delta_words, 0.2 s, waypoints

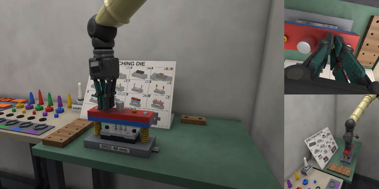R -118 170 554, 0 100 -1, -91 0 41, 6. Base. Camera 1114, 0 24 97, 100 0 0

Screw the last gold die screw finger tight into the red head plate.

R right 0 cw 27 close 6
